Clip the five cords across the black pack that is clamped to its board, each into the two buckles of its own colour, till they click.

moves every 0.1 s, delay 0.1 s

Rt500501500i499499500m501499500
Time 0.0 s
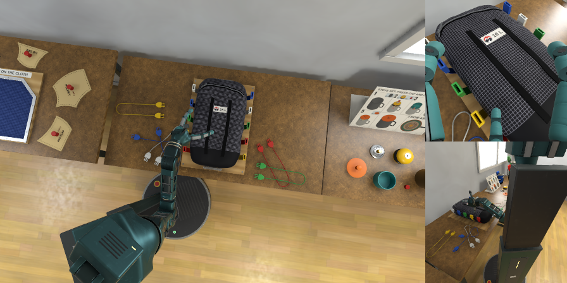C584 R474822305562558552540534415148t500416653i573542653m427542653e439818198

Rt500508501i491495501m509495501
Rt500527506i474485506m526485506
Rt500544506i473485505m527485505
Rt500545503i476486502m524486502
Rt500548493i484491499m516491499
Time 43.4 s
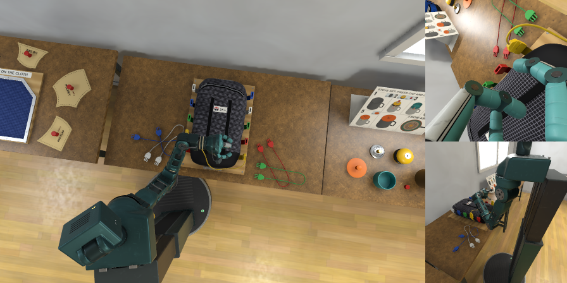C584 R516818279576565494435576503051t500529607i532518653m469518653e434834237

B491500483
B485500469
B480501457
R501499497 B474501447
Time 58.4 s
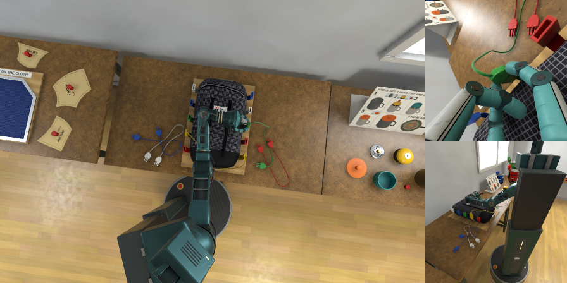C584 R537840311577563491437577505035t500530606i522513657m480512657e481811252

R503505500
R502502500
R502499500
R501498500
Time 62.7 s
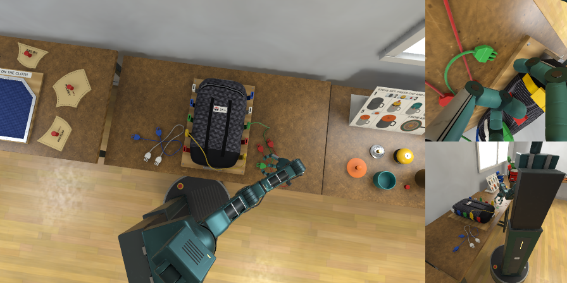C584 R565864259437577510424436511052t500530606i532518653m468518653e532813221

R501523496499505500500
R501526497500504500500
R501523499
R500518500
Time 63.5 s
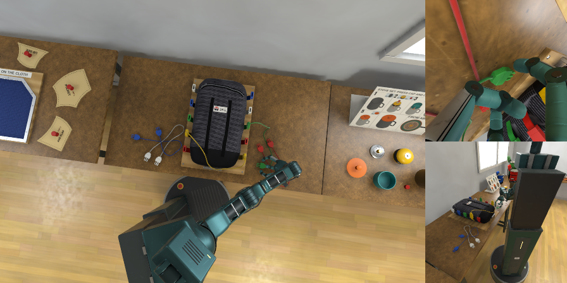C584 R566878258437577513425436515052t500530606i532518653m468518653e532814220

hold
hold
hold
Ri492495500m509495500
Ri484491500m516491500
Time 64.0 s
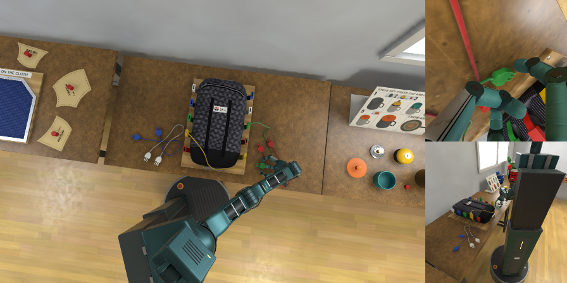C584 R566878258437577513425436515050t500530606i531518653m470518653e532814220

Ri484491500m516491500
Ri488493499m512493499
Ri486492497m515491497
Ri481489494m519489494
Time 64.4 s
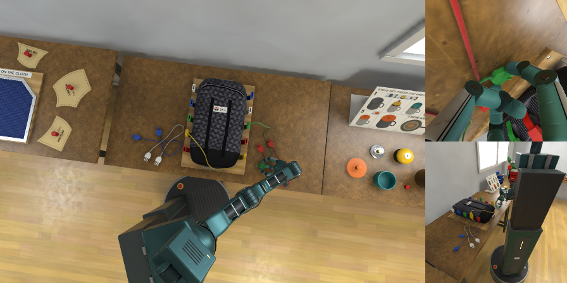C584 R566878258437577513425436515036t500529607i522513655m479512655e532814220

Ri481489494m519489494
hold
Ri481489493
Rm519489492
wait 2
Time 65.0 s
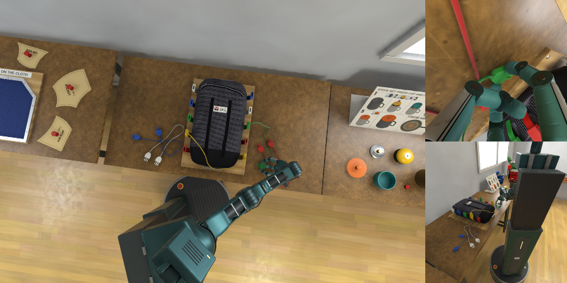C584 R566877258437577513425436515036t500530606i521512657m479512657e533814220

R499492501
R500479503501501501500
R503467509504505503500
R505458516507509505500i492495496
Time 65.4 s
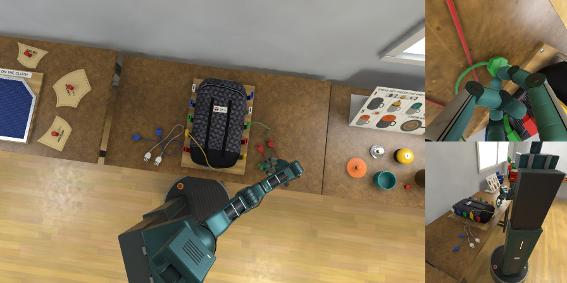C584 R567867261436574519427433517013t500530606i507504651m494503651e533813220

R506452522509512507500
R506451526511513509500m505497498
R505468517508508507500
R502490506
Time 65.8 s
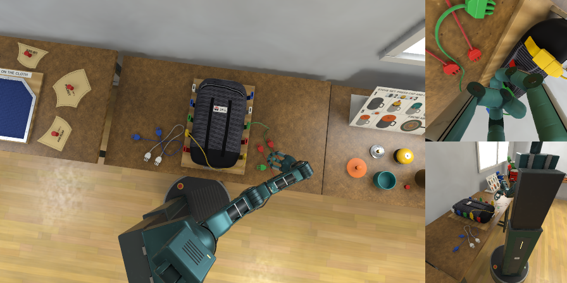C584 R569850269433565537436425518013t500529606i507504651m494503651e538808220

hold
R499500500500500500500
hold
hold
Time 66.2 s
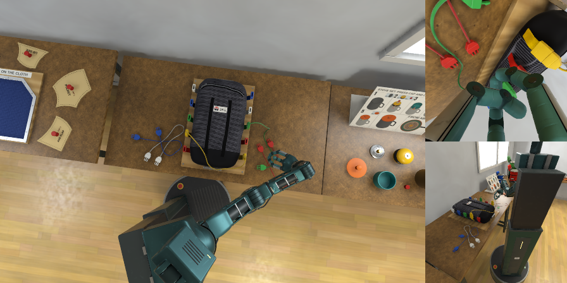C584 R568850270433565537437424518013t500530606i507504651m494503651e538808220

R500500500i513508501m485508501
Ri513508499m487507499
Ri514508500m486508500
Ri517510501m483510501
Ri514508502m485509502
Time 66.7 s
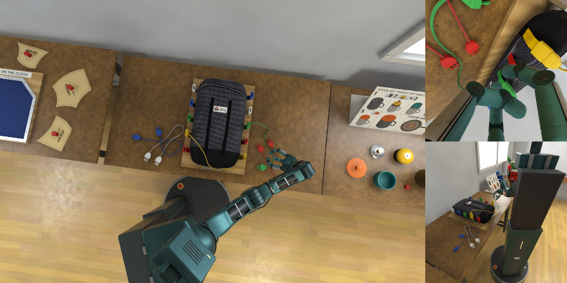C584 R568850270433565537437424518032t500529607i519511651m482511651e538808220

hold
hold
Ri502501500
hold
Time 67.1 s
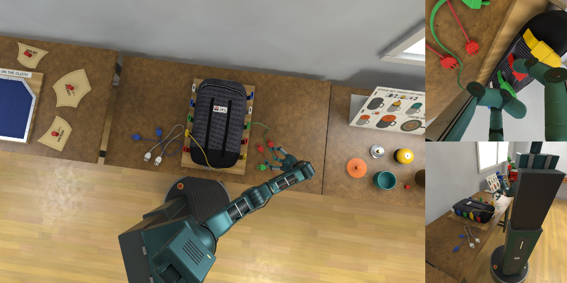C584 R568850270433565537437424518052t500530606i532518653m468518653e538808220

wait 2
R499504494498494498500
R498509488496488495500
R496512483494483493500
R495515480493479493500
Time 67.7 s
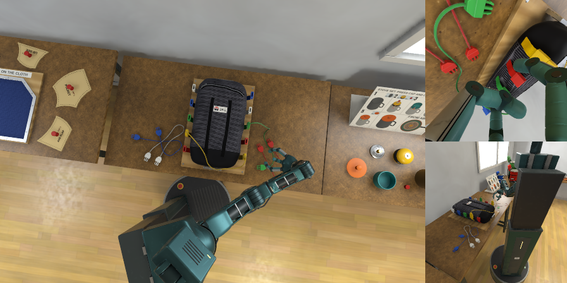C584 R568854265433570522430429511052t500530606i532518653m468518653e537809221

R496517481493480494500
R497518484494484495500
R498518490496490497500
R499516496498495498500
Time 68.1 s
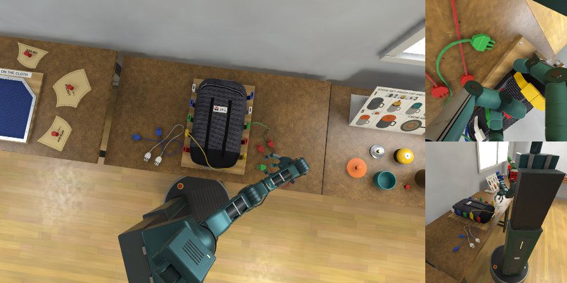C584 R566860258435576501424435499052t500529606i532518653m468518653e534811222

R500510498
hold
R500500500
hold
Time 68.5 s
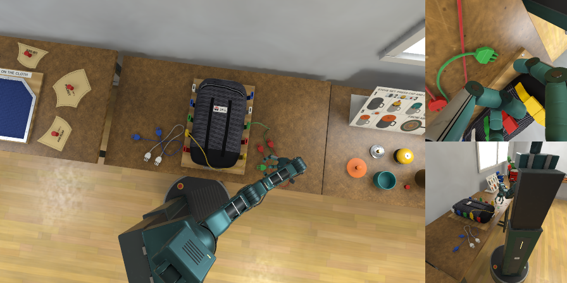C584 R566864257436577499423436498052t500530606i532518653m468518653e534811222

R500502500
R499512500500502500500
R498522499500504500500
R498525499
R499523500
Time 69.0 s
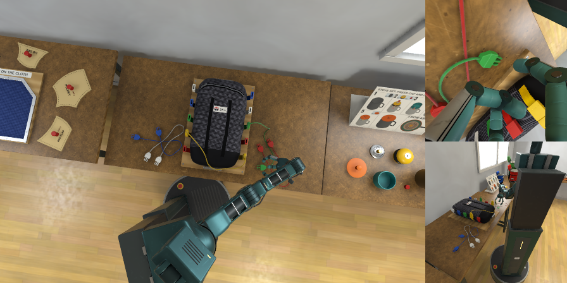C584 R566871256436577501423436501052t500529606i532518653m468518653e533812222

R500518500
R500513500
R501508500
R501504500500501500500
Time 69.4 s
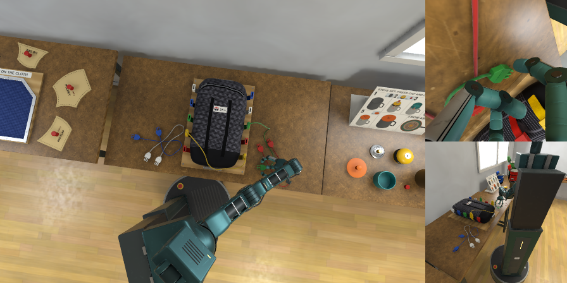C584 R566878256436576501424436501052t500530606i532518653m468518653e534811222

R500502500
hold
hold
hold
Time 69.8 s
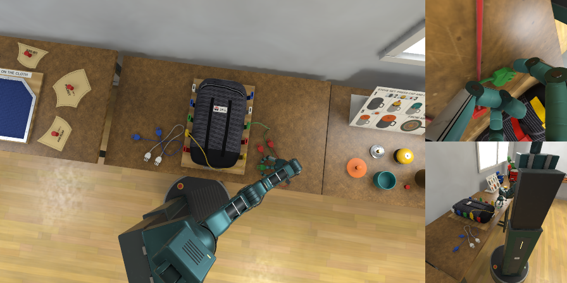C584 R566879257436577501424436502052t500530606i532518653m468518653e534811222

Ri484491500m515491500
hold
Ri484491500m516491500
Ri488493499m512493499
Ri482489495m518489496
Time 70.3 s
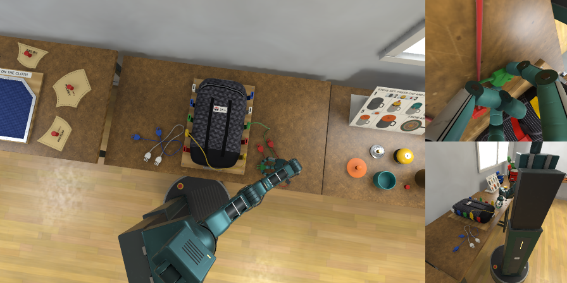C584 R566878257436577501423436501037t500529607i522513655m478513655e534811222

Ri480488493m520488494
hold
hold
hold
R499491501
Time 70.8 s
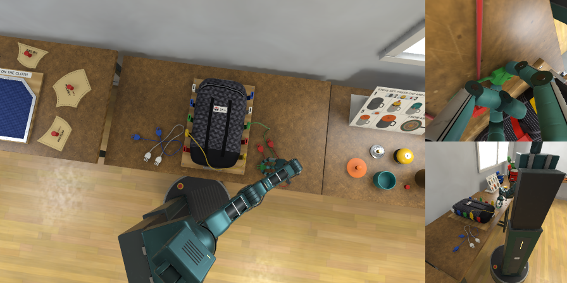C584 R566878257436577502424436501036t500530606i521512657m479512657e534811222

R500478503501501501500
R502465509503504502500
R504457514506507504500
R506451521508510507500
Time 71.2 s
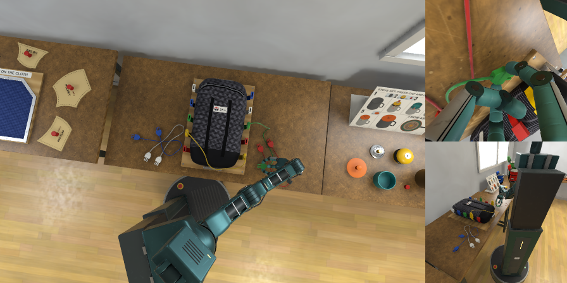C584 R566867260434575507425434502036t500530606i521512657m478512657e535810222

R507448525510512509500
R506447528511512509500
R505447528512512509500
R503447528512511509500
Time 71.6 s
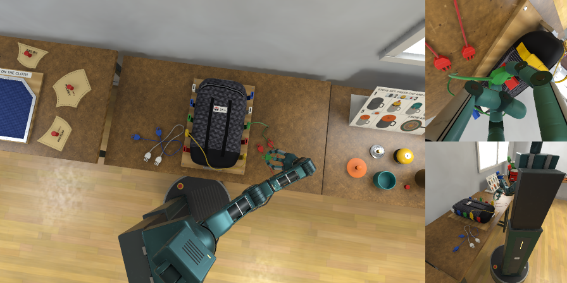C584 R569844272429564529434425504036t500529606i521512657m478512657e542802223

R502447528511510510500
R501447528511510510500
R499448528511510510500
R497448528511510511500
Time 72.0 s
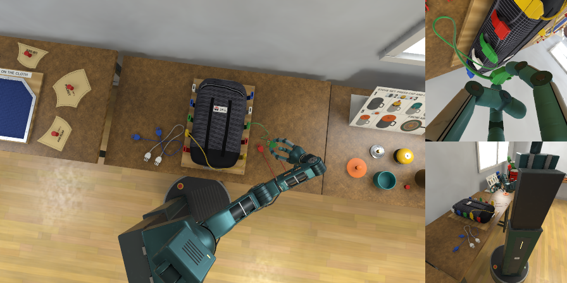C584 R569820284427547550446416500036t500530606i521512657m478512657e546795225

R495448528510509512500
R492448527510508513500
R490448527509508514500
R487449527508508516500
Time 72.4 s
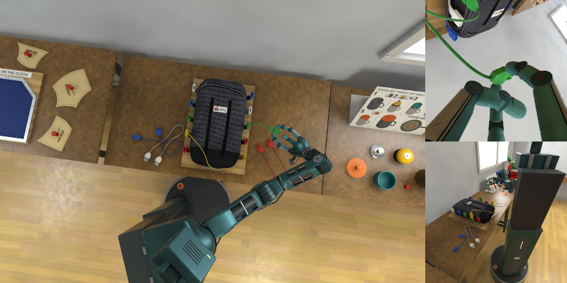C584 R566796297429525565461408493036t500529607i521512657m478512657e548789228

R483449527506508517500
R479451526504507519500
R474453526503507522500
R469457526500506524500
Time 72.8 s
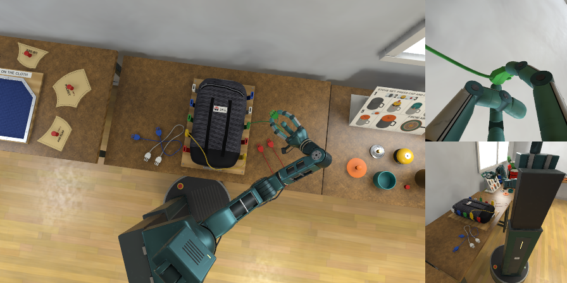C584 R558773309433501574486402489036t500530606i521512657m478512657e545787233

R464461525496505526500
R457467524492503529500
R452476523488502530500
R448487521483500530500
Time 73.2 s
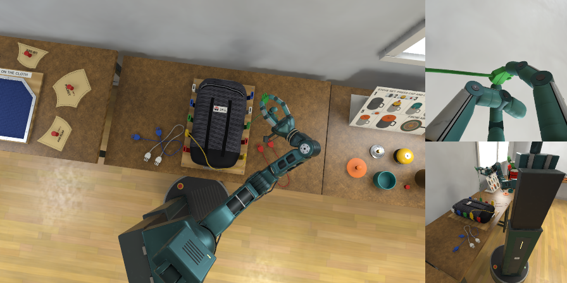C584 R541757320442483580526403498036t500529606i521512657m478512657e538790240

R445496518479498530500
R445506514476497528500
R446514511473497525500
R448522508470496523500
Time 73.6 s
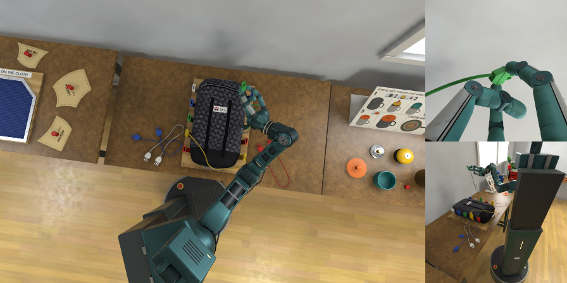C584 R517757327447486584563427528036t500530606i521512657m478512657e526797247

R451528506469496521500
R456532504468497518500
R459535503466497517500
R463537501465498516500
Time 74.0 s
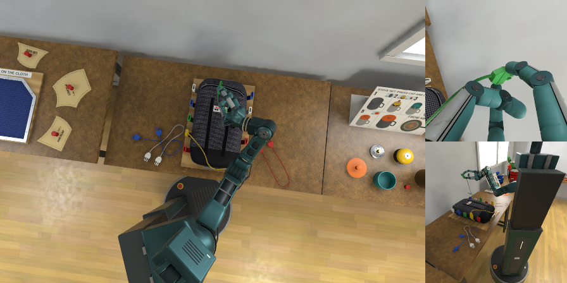C584 R496770329444511582577469556036t500530606i521512657m478512657e515802250

R467538500465498514500
R471539498465499513500
R474538498465500512500
R476538497464501512500
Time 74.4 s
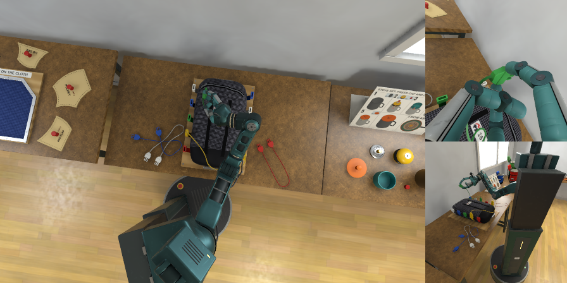C584 R482788329437539568577518561036t500529606i521512657m478512657e508805251

R478538495464501511500
R480538495464502510500
R480538494464503510500
R481538494465504509500
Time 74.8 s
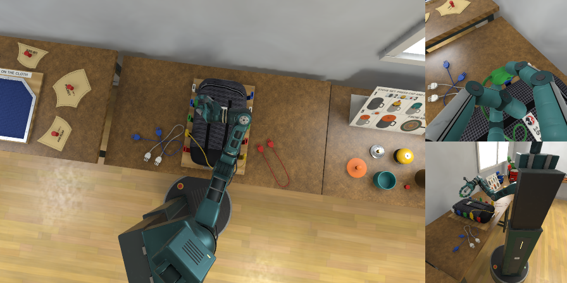C584 R472805326431559542572559537036t500530606i521512657m478512657e503807251

R482537493466504508500
R485534494471504506500
R488531495478503505500
R492526496486503503500
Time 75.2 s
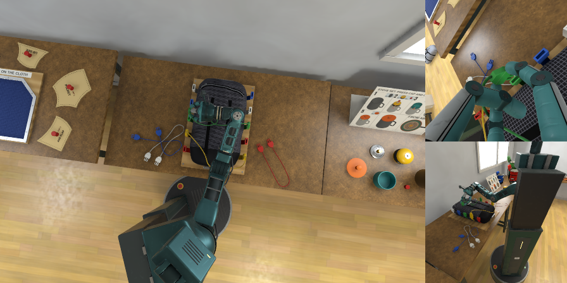C584 R464821323425564516565576501036t500529607i521512657m478512657e499808251

R496521497492502501500
R499512499
hold
hold
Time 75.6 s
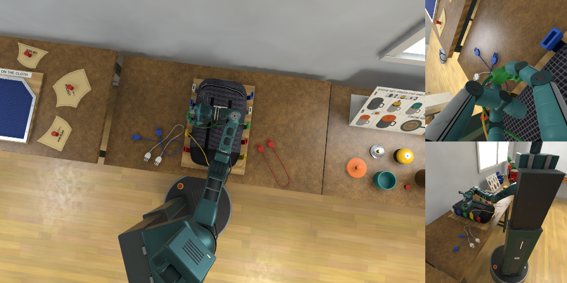C584 R462828322424564510564577491036t500530606i521512657m478512657e499809251

hold
R499505499500497499500
R499511498501495498500
R499512499501496498500
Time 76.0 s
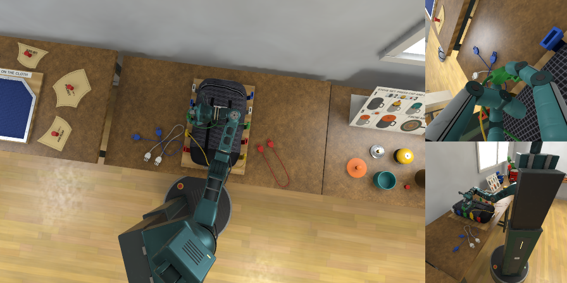C584 R462831321425565508565576494036t500529606i521512657m478512657e499808252

R500511500
R500509500
R500508500
R500508500
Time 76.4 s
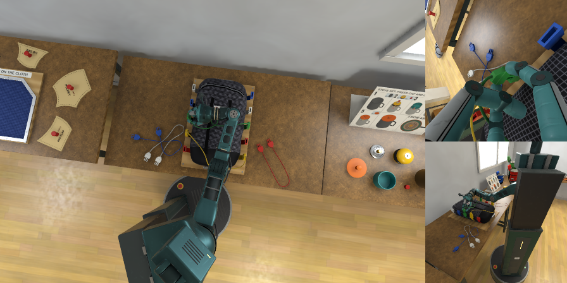C584 R462835321425566507566575495036t500530606i521512657m478512657e499807253

R500508500
R500509500
R500511500
R499513500
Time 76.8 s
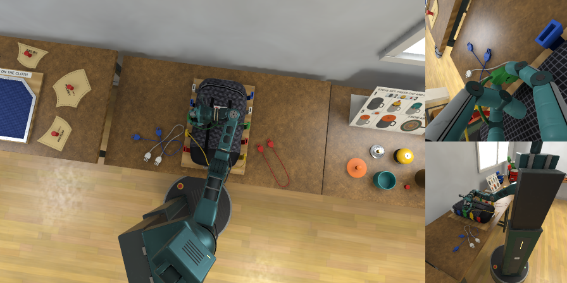C584 R462838321425566507566575496036t500530606i521512657m478512657e499806253

R498511500
R498512500
R497513500
hold
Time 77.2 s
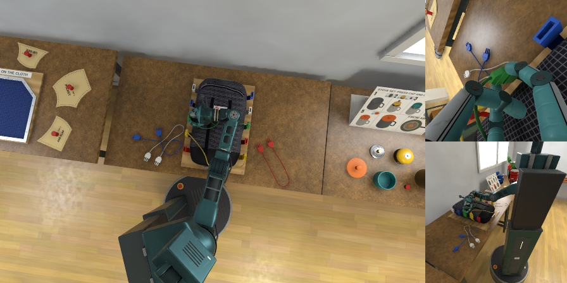C584 R462840321425566508565575496035t500529607i521512656m479512657e499806254

hold
R498505500
R499501500
R499499500499500500500
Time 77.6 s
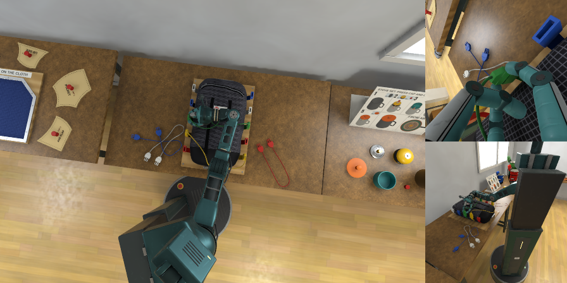C584 R462840321425566507566575496036t500530606i521512657m479512657e499806253

R500497500
hold
hold
hold
Ri501500499m499501499
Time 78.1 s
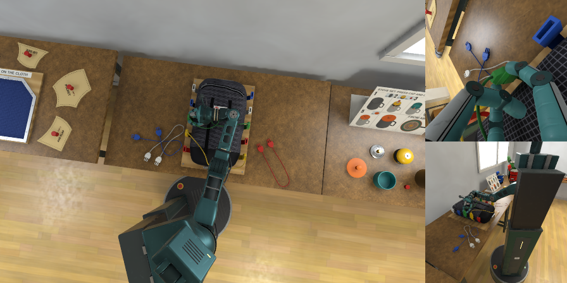C584 R462839321425566507566575495036t500530606i521512657m478513657e499807253

Ri517510499m485509499
Ri515509498m484509499
R500499499i516509498m483510498
Ri504502498m496502498
Ri498499498m503498497
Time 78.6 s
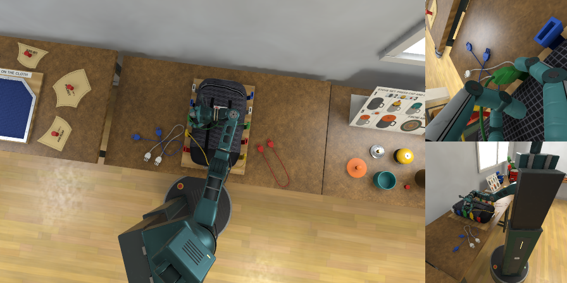C584 R462839321425566507566575495061t500529607i537521655m462522656e499807253

Ri495497498
Rm504498498
hold
R500500500
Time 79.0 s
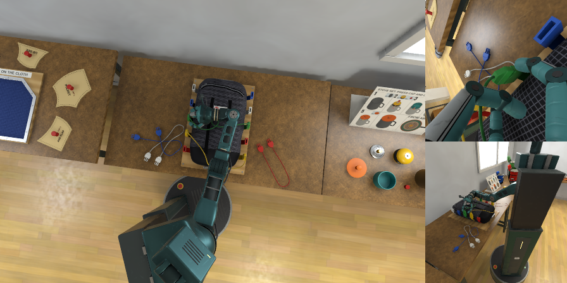C584 R462839321425566507566575495053t500530606i533519653m468519653e499807253

hold
hold
R511496503500501500500
R523490507500503500500
R534482510500504500500
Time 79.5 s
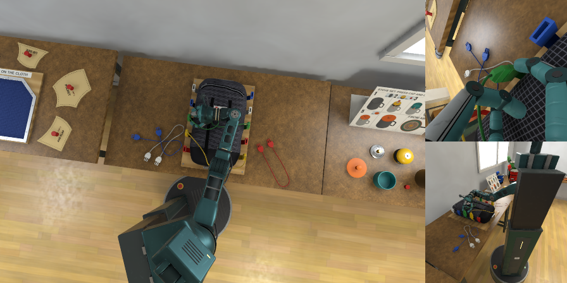C584 R467837323425566509565575494053t500529606i532519653m468519653e502804254

R539475511501505500500
R540467512506503497500
R539463511513501492500
R544469513523500485500
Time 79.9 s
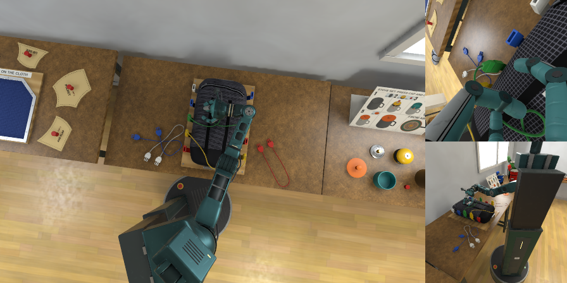C584 R484824328429568519569572498053t500530606i532519653m468519653e510796257

R550480514532498479500
R554488514536497475500
R556494513536496473500
R555500509534495472500
